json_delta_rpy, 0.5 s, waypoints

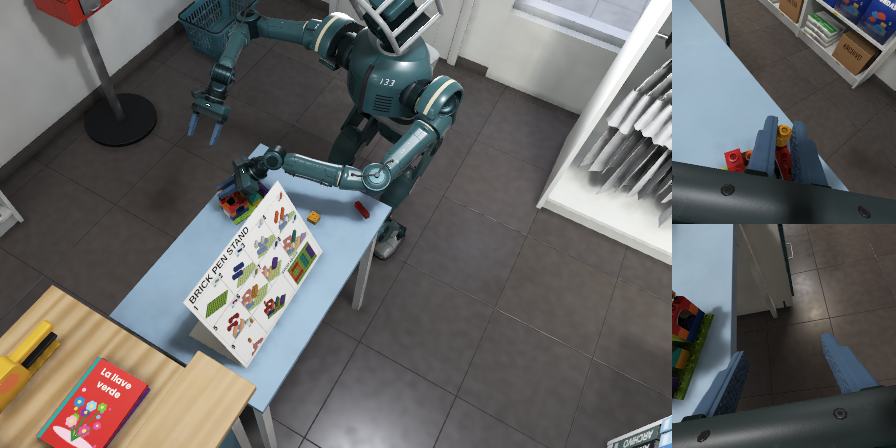R 554 -329 116, 69 18 -70, 26 -97 0, 72. L 648 -131 99, 68 -46 -58, -56 -83 -1, 14. Base. Camera 1188 724 1447, -43 -33 -84, -66 75 5

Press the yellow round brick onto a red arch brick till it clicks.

{"right": {"position": {"x": 0.1, "y": -0.2, "z": 0.2}}, "left": {"position": {"x": 0.7, "y": 0.4, "z": -4.4}, "grip": 0.07}, "base": {"forward": 0.1, "left": -0.1, "turn_left": 0.0}}
